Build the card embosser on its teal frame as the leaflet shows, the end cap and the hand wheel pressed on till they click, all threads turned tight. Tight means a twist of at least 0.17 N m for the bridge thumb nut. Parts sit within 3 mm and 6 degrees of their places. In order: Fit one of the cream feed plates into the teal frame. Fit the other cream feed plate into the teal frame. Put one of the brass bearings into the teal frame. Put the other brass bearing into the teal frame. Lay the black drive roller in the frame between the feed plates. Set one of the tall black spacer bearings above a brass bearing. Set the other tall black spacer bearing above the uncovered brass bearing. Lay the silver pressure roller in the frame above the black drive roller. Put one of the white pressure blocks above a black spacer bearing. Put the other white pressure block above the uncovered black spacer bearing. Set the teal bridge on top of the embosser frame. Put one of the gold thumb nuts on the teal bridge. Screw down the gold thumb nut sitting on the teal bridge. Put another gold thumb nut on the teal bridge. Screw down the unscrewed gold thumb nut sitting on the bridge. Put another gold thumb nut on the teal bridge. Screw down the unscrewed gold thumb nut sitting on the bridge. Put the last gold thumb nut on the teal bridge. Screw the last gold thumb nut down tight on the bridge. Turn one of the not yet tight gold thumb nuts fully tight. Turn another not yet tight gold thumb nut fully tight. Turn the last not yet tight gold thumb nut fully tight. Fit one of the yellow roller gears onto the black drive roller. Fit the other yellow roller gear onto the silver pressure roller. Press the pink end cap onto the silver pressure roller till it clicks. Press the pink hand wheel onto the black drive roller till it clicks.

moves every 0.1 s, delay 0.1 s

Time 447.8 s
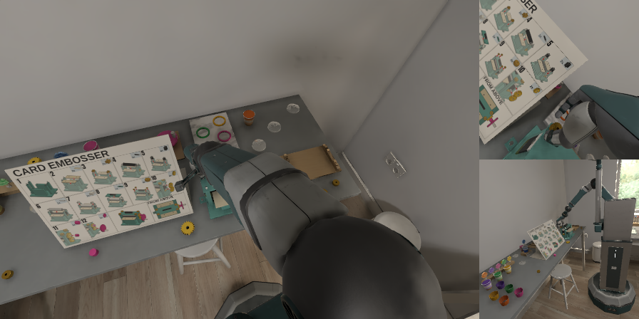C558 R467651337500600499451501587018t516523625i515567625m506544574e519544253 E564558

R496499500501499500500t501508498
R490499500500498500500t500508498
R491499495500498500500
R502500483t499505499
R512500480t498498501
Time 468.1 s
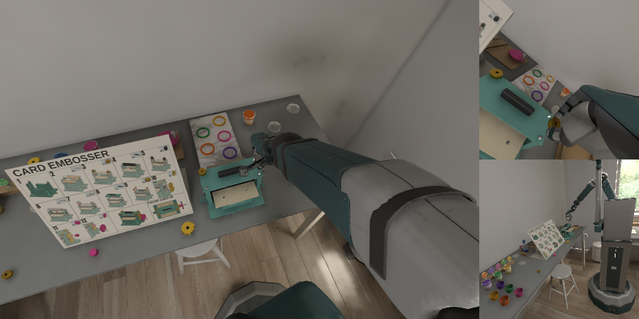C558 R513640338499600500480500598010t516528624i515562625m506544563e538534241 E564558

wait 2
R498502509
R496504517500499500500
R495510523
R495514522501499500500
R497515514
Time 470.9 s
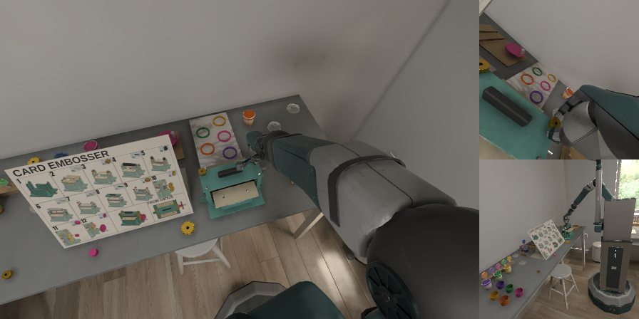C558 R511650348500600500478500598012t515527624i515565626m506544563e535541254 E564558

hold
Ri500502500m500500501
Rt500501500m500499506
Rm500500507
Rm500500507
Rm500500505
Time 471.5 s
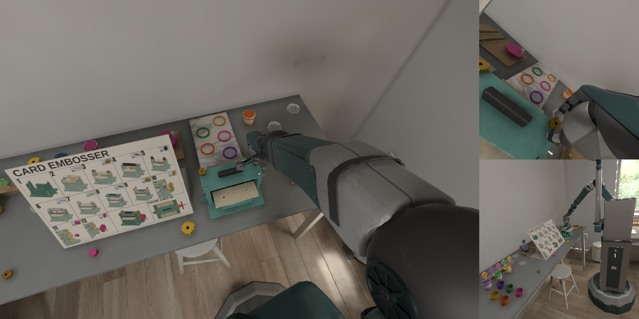C558 R511650348501600500478500598014t515526624i516567626m506543569e535541254 E564558

hold
R495501498500499500500m500500502
R489502496
R488502491499499501500
R493501486500499500500m500500501
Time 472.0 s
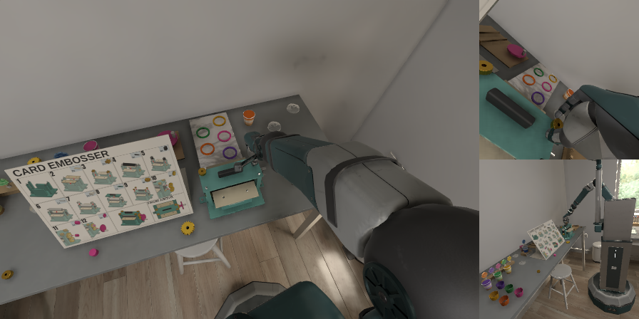C558 R509650347500600500477500597014t515526624i516567626m506543573e534541254 E564558

R501499491500500500500
R509499500500502500500
R514500505500503500500
R518501505500503500500
R522500501500504500500i499498499
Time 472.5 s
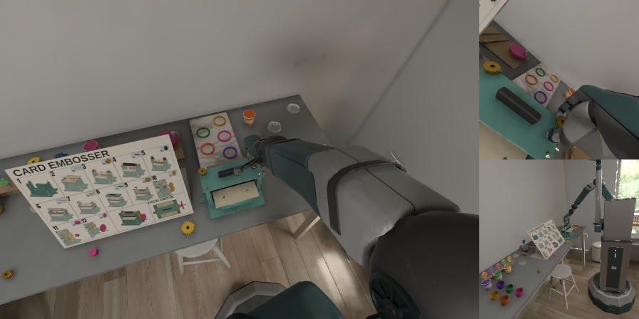C558 R510650345500600500478500598015t515526624i516569626m506543574e535540252 E564558

R521500498500504500500i499494499
R512500507i499492498
R500500521
R493501519499499500500i500499500
R489500505500498500500i500501501
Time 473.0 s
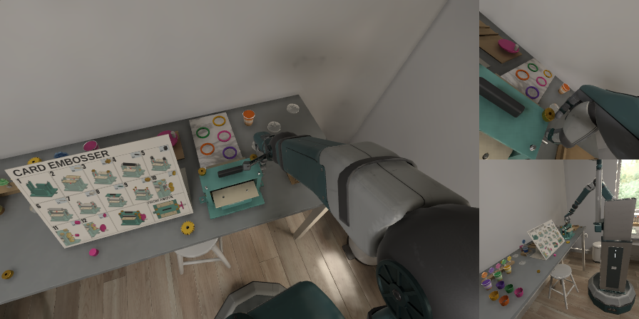C558 R516650349500600500483500598013t515526624i515566625m506543574e537542255 E564558

R485499495501497500500
R482499495501496500500
R480500500500496500500t504502500
R481500502500497500500t506505500
R490499492t505508500
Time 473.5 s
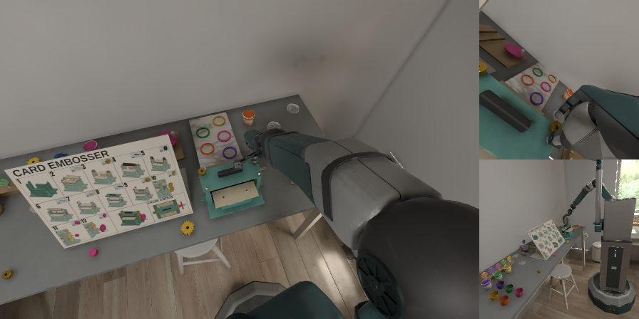C558 R508651350500600500477500597019t512520625i515567626m506543574e534543256 E564558

R501499478
R508499480t499501500
R511500494500502500500
R515501505499503500500t498498500
R518501505499504500500
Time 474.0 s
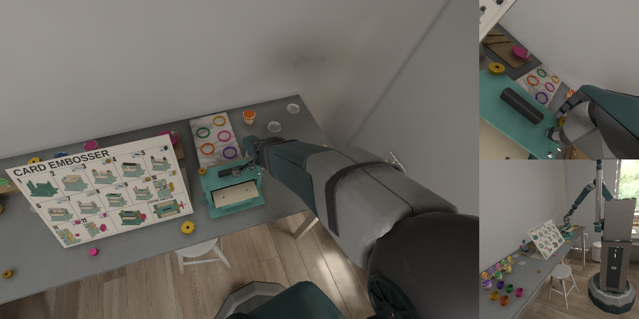C558 R508650344500600501477499597012t516527625i515567626m506543574e535540252 E564558

R522500500500504500500
R521500497500504500500i500495499
R512500508i500492498
R500500522i500494498
R492501520500499500500i500499500
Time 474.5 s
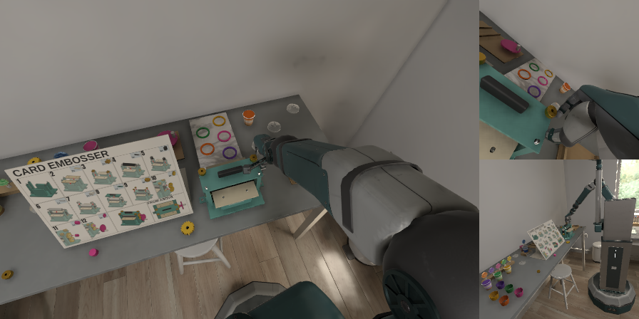C558 R516650347500600500482500598014t515526625i515568625m506543574e537540253 E564558

R489501505500498500500
R486499495500497500500i500501501
R482499494500496500500
R480499499501496500500t505502500
R481499502501497500500t506506499
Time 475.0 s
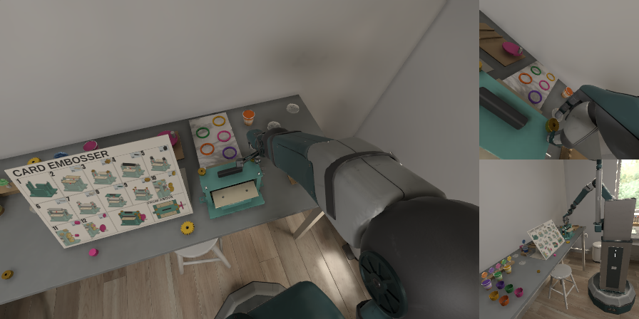C558 R510651350500600499478501598018t511522625i515567626m506543574e534542256 E564558

R490500492t505508499
R501500478t502506499
R508499480500501500500t500501500
R512499494500502500500t499499500
R515501505499503500500t498498500
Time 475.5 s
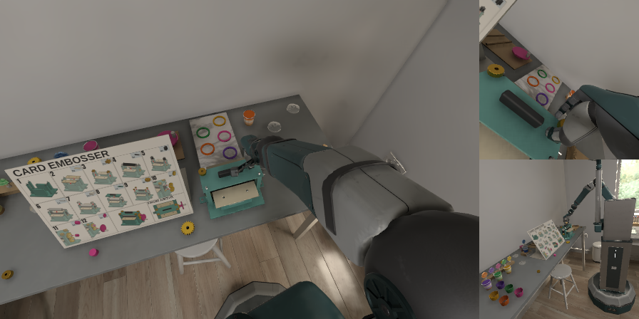C558 R507650344500600500476500597012t517528624i515567626m506543574e534540252 E564558

R518501505499504500500
R521501500500504500500i499498499
R521501497500503500500
R512500508i500492498
R500500522
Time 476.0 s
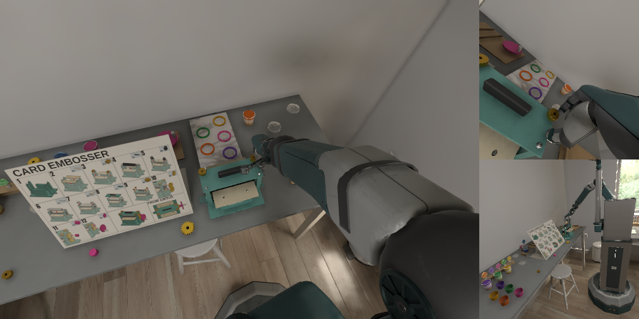C558 R515650345500600500482500598015t515526624i515570626m506543574e537540252 E564558

R493501519i500499500
R489500505500498500500
R485498495501497500500i500501501
R482499495500496500500
R480500499500497500500t505502500
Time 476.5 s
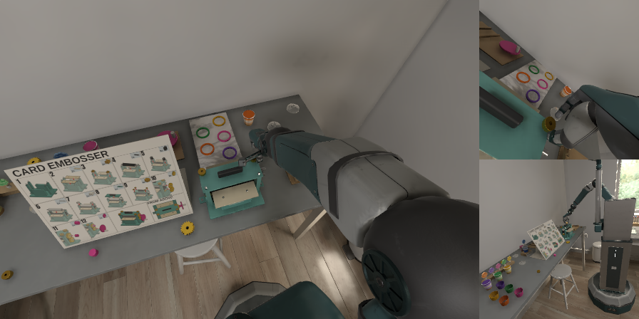C558 R511651350500600500479500598017t511523624i515567626m506543574e534542256 E564558

R481500502500497500500t506505500
R490499492t506508499
R501499478t503506499
R508499480t499501500
R512500494500502500500
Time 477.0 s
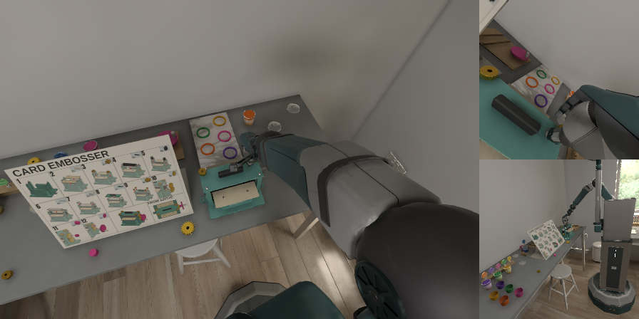C558 R506650346500600500476500597013t517527624i515568626m506543574e534541253 E564558

R515501505500504500500
R518501505500504500500t499499500
R521500500500504500500i499498499
R521500497500504500500i500494499
R511500508i501492498
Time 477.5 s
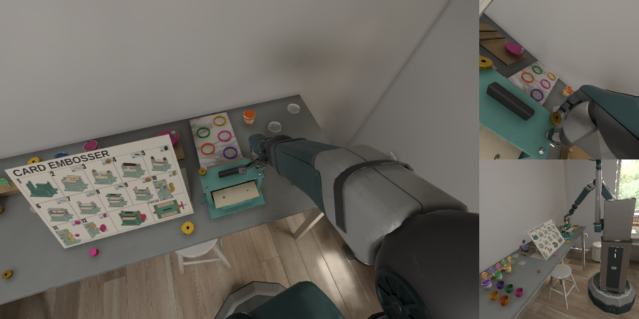C558 R513650345500600500480499598016t515526624i515573626m506543574e536540252 E564558

R500500522
R493501519499499500500i500499500
R489500505500498500500i500501501
R485499495501497500500
R482499495500496500500
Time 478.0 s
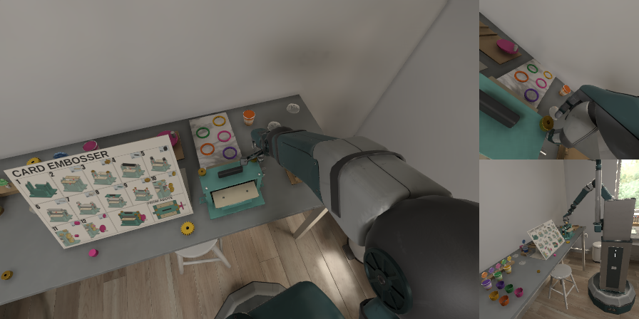C558 R513650350500600500481500598015t512525624i516567626m506543574e535542255 E564558

R481500500500496500500t505502500
R482500502500497500500t506505500
R489499492t505508499
R500499478t502507499
R508499480t499501500
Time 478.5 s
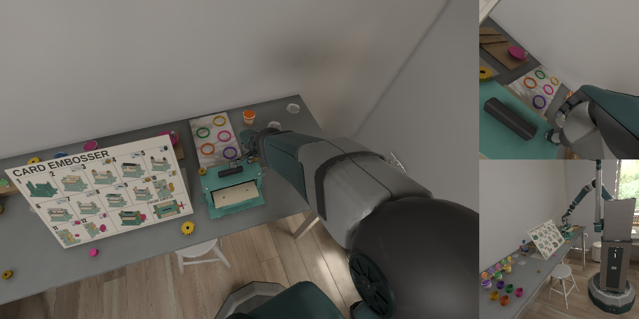C558 R506651349500600499476501597014t516526625i516567626m506543574e533542255 E564558

R512500494500502500500
R515501505500503500500
R518501505500504500500t499499500i499500500
R521500500500504500500
R521500497500504500500i499495499
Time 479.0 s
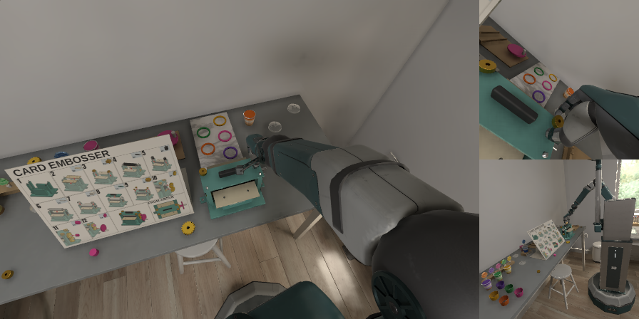C558 R512650345500600500479500598015t516527625i516572626m506543574e536540252 E564558

R512501508i500492498
R500500522
R492501519499499500500i500499500
R489500505500498500500i500501501
R486499495501497500500
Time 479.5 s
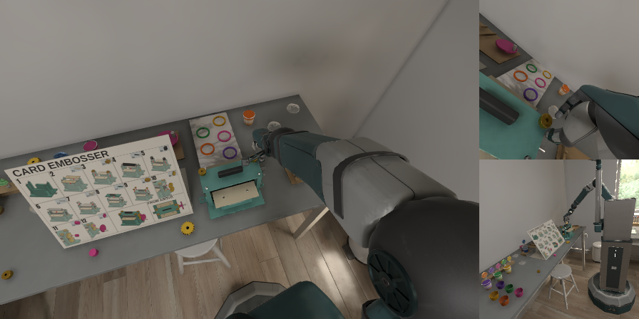C558 R515651351500600500482500598013t515526624i515566625m506543574e536542255 E564558

R482499495500496500500
R485499498t505502500
Rt506505499
Rt506507499
Rt504508499
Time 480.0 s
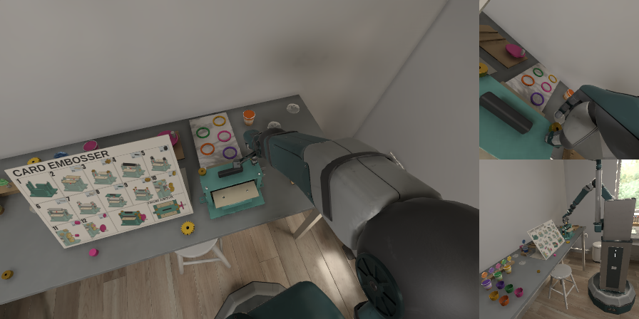C558 R509650349500600499478501597019t514521625i515567626m506543574e534542256 E564558

Rt503508499
R497500501t501508499
R492500503501498500500t500508499
R489500499t499508498
R495499486500498500500
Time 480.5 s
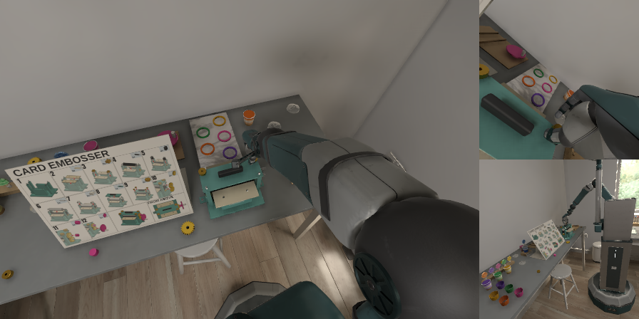C558 R506651350500600500476500597012t518528624i515567626m506543574e533543256 E564558

R504499477500500500500t498499500
R510499486500501500500t498496501
R513500499500503500500t499495501
R516501506500504500500t499497501
R520501503500504500500i499500499
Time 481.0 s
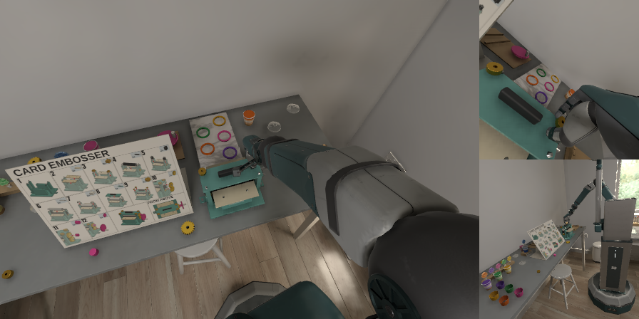C558 R510650345500600500478500598013t515528624i516569626m506543574e536540252 E564558

R522500498499504500500i499497499
R518500500499503500500i500493498
R507500514i500492499
R497500523i500497500
R491501514500498500500i500500501
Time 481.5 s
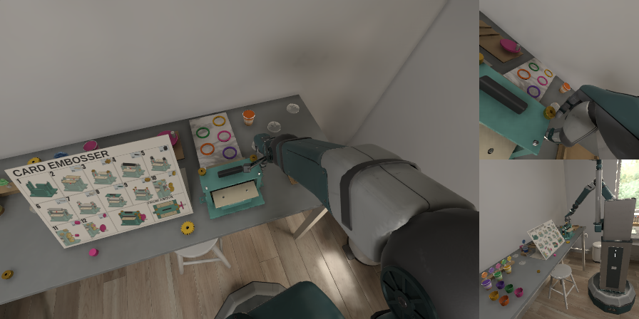C558 R516650348500600500483500598013t515526625i515567625m506543574e537541254 E564558

R487500500500497500500i500501500
R484499494501497500500
R481499496501497500500t504500500
R480499501500497500500t506503499
R484499499500497500500t507506499
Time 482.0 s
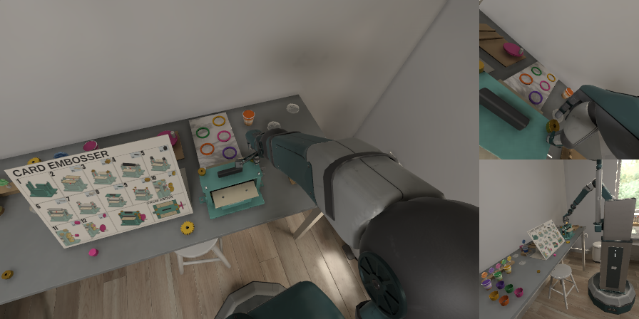C558 R509651350500600500478500598019t511521625i515567625m506543574e534542256 E564558

R494500486t504508498
R504500477t501503500
R510499486500501500500t498500500
R513500500500503500500
R516501506500504500500
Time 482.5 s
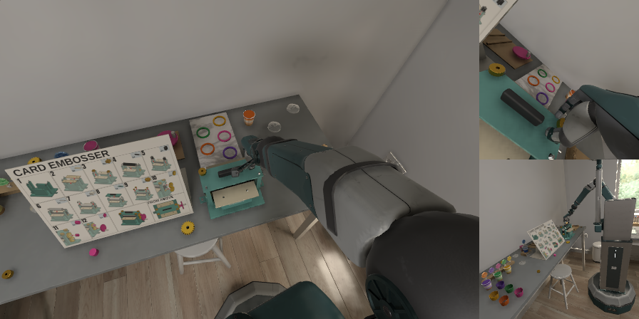C558 R508650344500600500476500597012t517527624i515567625m506543574e534540253 E564558

R520500503500504500500
R522500498500504500500
R517501500499503500500i500494499
R506501514i500493499
R497500523i500497500
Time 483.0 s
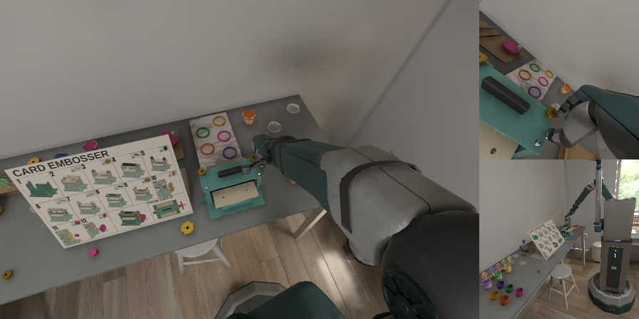C558 R516650346500600500482500598013t515527624i515568625m506543574e537541254 E564558

R491500514500499500500i500499500
R487500500501497500500i500501500
R484499494501496500500
R481499496500497500500t504501501
R480500501500497500500t506503500
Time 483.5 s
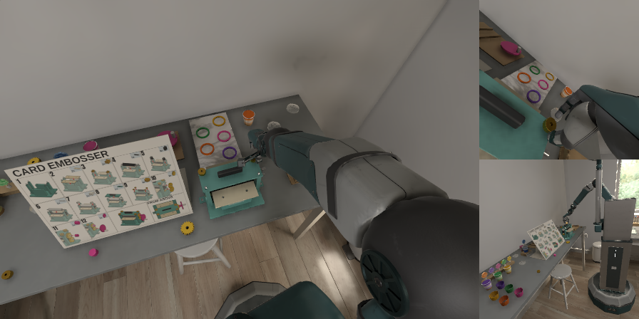C558 R511651350500600500479500598016t510523624i515567625m506543574e535542256 E564558

R484500499500497500500t507507500
R494499486t505508499
R504499477t501503499
R510499485501502500500t498500500
R513500499500503500500
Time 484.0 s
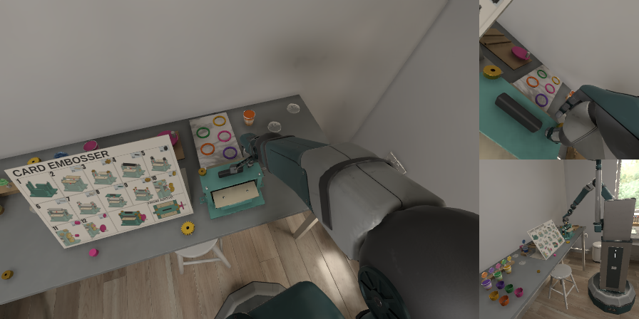C558 R507650344500600500476500597012t517528624i515567625m506543574e534540252 E564558

R516501506500504500500
R520501504500504500500
R522500498500504500500
R518500500499503500500i500493499
R507500514i500493499
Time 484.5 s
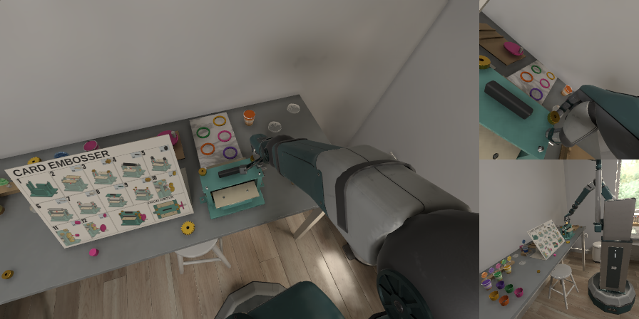C558 R514650345500600501481499598016t515527625i515572626m506543574e536540252 E564558

R497501523
R491501514500498500500i500500501
R487500500501497500500i500501500
R484498494501497500500
R481499496500497500500
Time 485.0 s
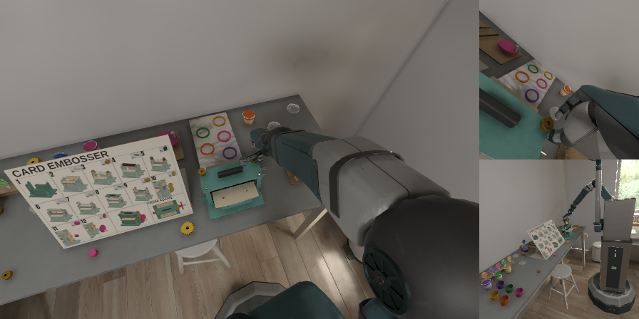C558 R512651350500600500480500598015t511525625i515567625m506543574e535542256 E564558

R480500501500497500500t507503499
R484500499500497500500t507506499
R494499486t505508498
R504499477t501503500
R510499486501501500500t499500500
